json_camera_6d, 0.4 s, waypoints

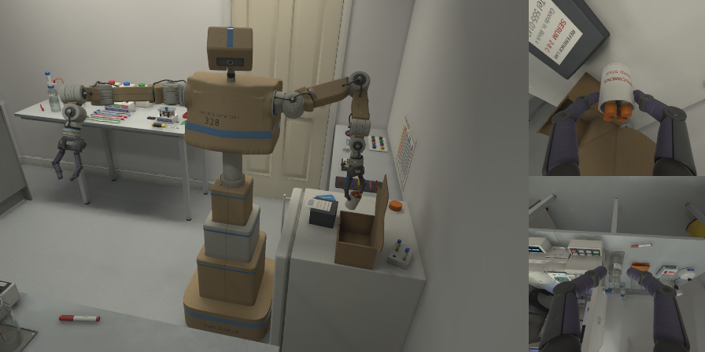R -734 1 1347, -13 99 0, 98 13 -15, 29, tips 0 -23 146, 0 23 146. L 397 89 1605, 2 95 31, 83 -19 52, 44, tips 0 30 146, 0 -30 146. Base. Camera 991, 4 -87 -49
{"right": {"position": [-0.734, 0.001, 1.347], "rotation": [0.147, 0.017, 0.989, 0.980, 0.134, -0.148], "gripper": 0.029, "thumb": [0.000, -0.023, 0.146], "index": [0.000, 0.023, 0.146]}, "left": {"position": [0.397, 0.089, 1.605], "rotation": [-0.554, -0.244, 0.796, 0.832, -0.188, 0.521], "gripper": 0.044, "thumb": [0.000, 0.030, 0.146], "index": [0.000, -0.030, 0.146]}, "base": [0.000, 0.000, 0.000]}

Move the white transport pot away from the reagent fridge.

{"right": {"position": [-0.734, 0.001, 1.347], "rotation": [0.147, 0.017, 0.989, 0.980, 0.134, -0.148], "gripper": 0.029, "thumb": [0.000, -0.023, 0.146], "index": [0.000, 0.023, 0.146]}, "left": {"position": [0.278, 0.082, 1.528], "rotation": [-0.234, -0.355, 0.905, 0.947, 0.126, 0.295], "gripper": 0.029, "thumb": [0.000, 0.007, 0.139], "index": [0.000, 0.001, 0.135]}, "base": [0.000, 0.000, 0.000]}
